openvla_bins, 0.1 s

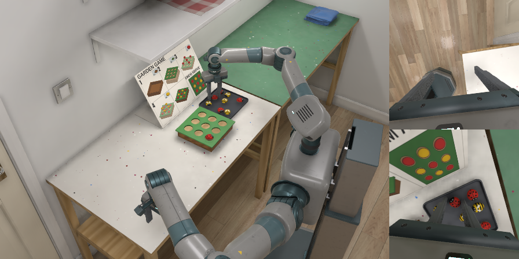R 105 -179 2165, 2 72 69, 94 -25 24, 44. L -106 347 1403, 2 72 69, -80 -40 44, 128. Base. Camera 1390, -2 -72 -69

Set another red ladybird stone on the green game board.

128 128 128 128 128 128 50 128 128 128 128 128 128 255 128 128 128
